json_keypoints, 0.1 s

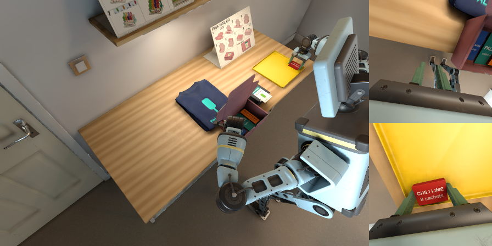R 506 -624 20, 1 1 -100, 100 5 1, 74. L 375 305 133, -1 -8 -100, 0 -100 8, 28. Base. Camera 168 800 1090, 40 -36 -84, -67 -74 0
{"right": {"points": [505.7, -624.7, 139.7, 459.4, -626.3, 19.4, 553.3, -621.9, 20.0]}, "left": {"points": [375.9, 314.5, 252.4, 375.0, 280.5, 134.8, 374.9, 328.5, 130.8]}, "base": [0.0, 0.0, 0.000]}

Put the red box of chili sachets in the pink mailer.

{"right": {"points": [503.7, -614.9, 193.7, 462.0, -616.3, 73.4, 546.8, -612.3, 74.0]}, "base": [0.0, -0.1, 0.000]}
